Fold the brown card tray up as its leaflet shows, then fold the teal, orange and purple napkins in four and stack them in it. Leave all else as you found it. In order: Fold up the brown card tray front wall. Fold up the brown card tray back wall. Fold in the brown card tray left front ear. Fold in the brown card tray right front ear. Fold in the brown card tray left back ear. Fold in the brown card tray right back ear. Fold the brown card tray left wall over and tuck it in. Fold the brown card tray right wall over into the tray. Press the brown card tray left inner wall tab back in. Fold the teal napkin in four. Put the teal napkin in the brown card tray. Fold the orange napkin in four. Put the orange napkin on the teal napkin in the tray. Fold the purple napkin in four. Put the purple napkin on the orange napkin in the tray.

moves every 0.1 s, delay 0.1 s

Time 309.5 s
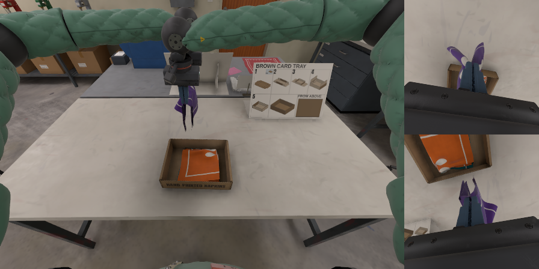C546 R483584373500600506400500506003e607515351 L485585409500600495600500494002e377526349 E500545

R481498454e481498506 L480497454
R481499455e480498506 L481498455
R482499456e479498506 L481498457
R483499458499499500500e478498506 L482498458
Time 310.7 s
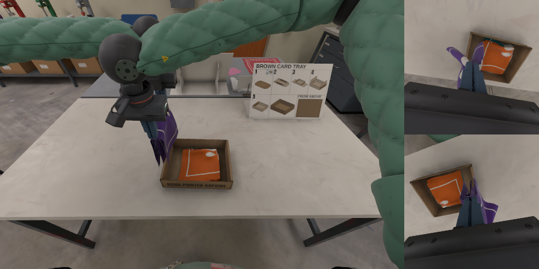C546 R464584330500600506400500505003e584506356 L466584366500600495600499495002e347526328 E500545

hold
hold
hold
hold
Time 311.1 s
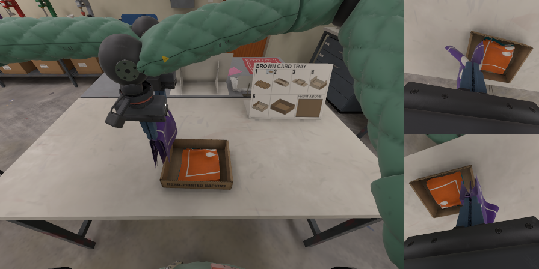C546 R464584329500600505400500504003e584506356 L465584366500600495600499495002e347526327 E500545

hold
hold
hold
hold
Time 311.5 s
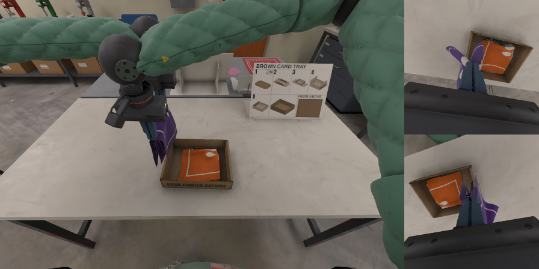C546 R464584329500600505400500504003e584506356 L465584366500600495600499495002e347526328 E500545

hold
hold
hold
hold
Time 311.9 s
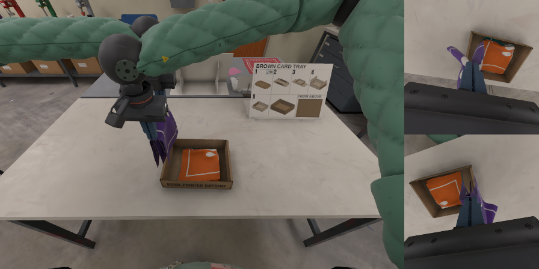C546 R464584329500600505400500504003e584506356 L465584366500600495600499495002e347526328 E500545

hold
hold
hold
hold
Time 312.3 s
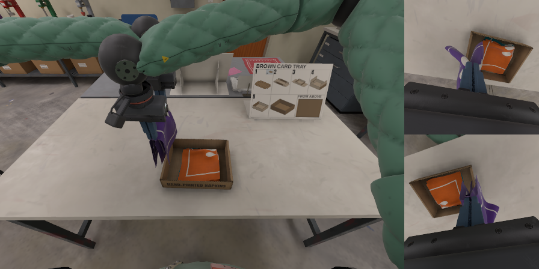C546 R464584329500600505400500504003e584506356 L465584366500600495600499495002e347526328 E500545

hold
hold
hold
R502510497500500505500 L502510497500499505500
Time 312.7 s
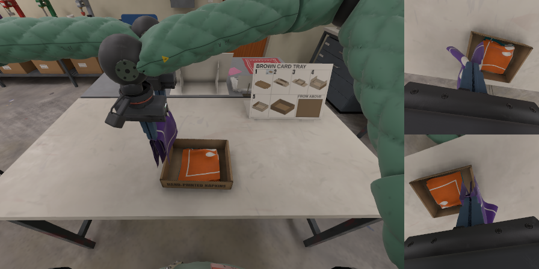C546 R464584329500600505400500504003e584506356 L465584366500600495600499495002e347526328 E500545

R503522496501500509500 L504522496500499510500
R507527496500500511500 L508527498500500512500e524501522
R509527497500500512500 L509527499501501512500e525500522
R509527498500500511500 L508527498501500511500
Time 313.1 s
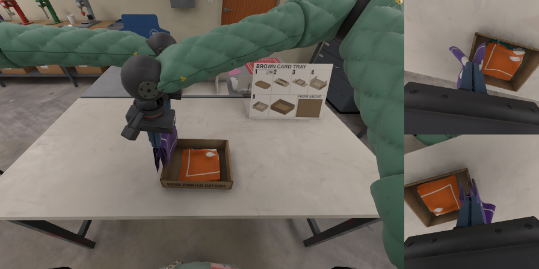C546 R465594329487599506401486505003e590514357 L467594365487599495599513496002e353526333 E500545

R507526497500500510500e524531501 L507526498501500510500
R508525496500500509500 L508524498501500508500
R512522497501500507500 L512520498501500507500
R518517497501500506500 L519516498501500506500
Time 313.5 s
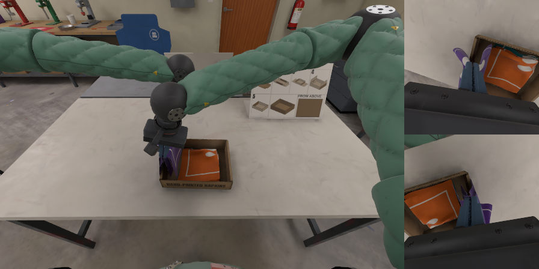C546 R469606328472596507404472504003e603528357 L471606364472596496596528496002e366527343 E500545

R524513497500500505500 L525513498501500505500
R530513498500500504500 L529513498500500504500
R532516498500500503500e542519485 L532515498500500503500e538508522
R533520498500500502500e542520483 L533519499500500502500e539510521
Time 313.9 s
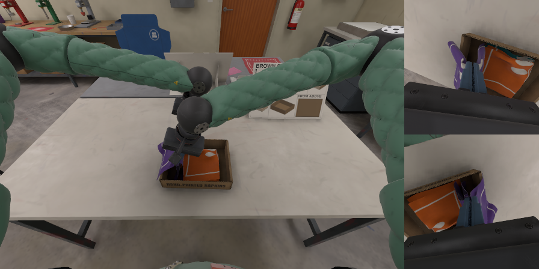C546 R479612328466594507406466504003e614534353 L481612364466594496594533496002e376529350 E500545

R533523498500500502500e542523481 L533522500501500502500
R532527499e540525480 L533525500
R532528499e538523479 L533527499
R530528499500500501500e537523477 L530529499500501501500
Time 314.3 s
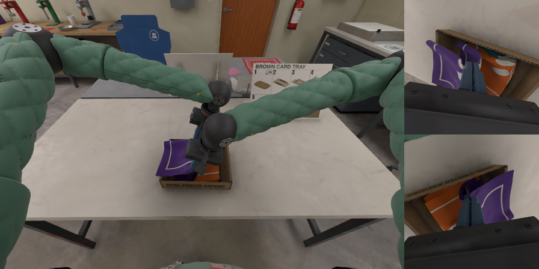C546 R495625327464593507407464504003e635545343 L497625364464593496593536496002e397535360 E500545

R528524499500500502500e534518476 L528524500
R525522498500500502500e533518476 L525522499501500501500
R522519498500500502500e529516477 L522519499501500502500
R518516499 L518515499500500502500
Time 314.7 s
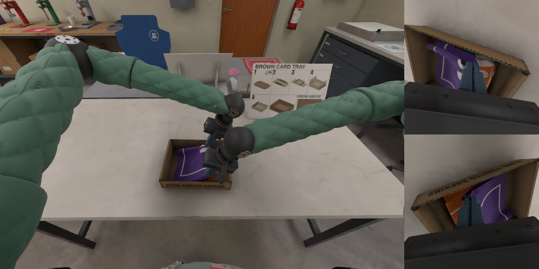C546 R505634327461592507408461504003e645551335 L507634364462592496592538496002e407540364 E500545

R514510500500500501500 L514508500500500502500
R507507498500500501500 L507506499
L501501500501500500500
hold
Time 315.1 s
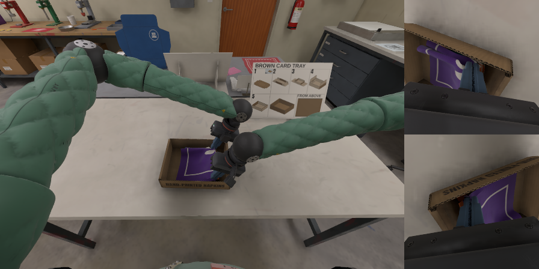C546 R510638327459591507409459504003e652556328 L512638364459591496591541496002e415544366 E500545

hold
hold
R500498499500500500513 L500498499500500500514
R500497499 L500497499
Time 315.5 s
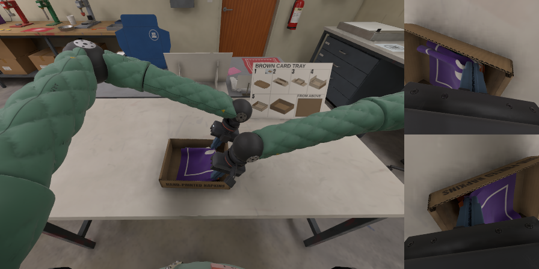C546 R510638327460591508409459504003e653556328 L512638364459591496591540496002e416544366 E500545

R499497499
R499497499500500499506 L499497499500500500506
R502492499500500497500 L502491499500500497500
R504485499500500495504 L505484499500500494504
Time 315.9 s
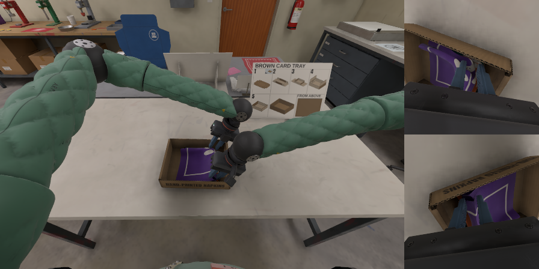C546 R511637327461592507408461504022e653554328 L513636364461592496592539496022e415543365 E500545

R505480498500500492500 L505479499500500492500
R505478498499500491496e492473507 L505478498500500491496
R503479499499500492500 L503479497500500492500
R501481500500500492486 L501481498500500493486
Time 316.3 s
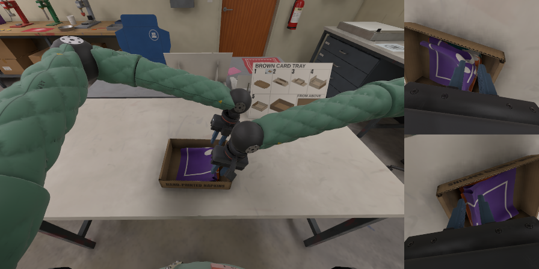C546 R513629327471595507405470505026e650546331 L515629364471596496596529496026e410542364 E500545

R500485501500500493500 L501485498500500494500
R499488501500500495500 L500488497500500495500
R500493500 L499493498
hold
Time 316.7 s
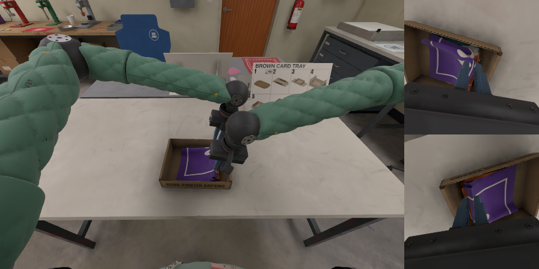C546 R514623328479598507402479505012e646538334 L516623363479598496598521496012e405540363 E500545

hold
hold
hold
hold
